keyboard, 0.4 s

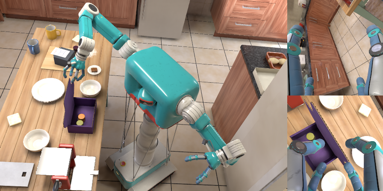R -279 1101 1027, -38 86 -33, -31 22 92, 52, tips 0 -33 123, 33 0 124, 0 33 123, -33 0 123. L 346 1123 531, -84 47 -28, -13 33 94, 126, tips 0 73 123, 73 0 123, 0 -73 123, -73 0 123. Base. Camera 2329, 8 76 64, 99 -11 0

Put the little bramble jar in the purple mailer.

R> a85 w29 k1 e12 l2
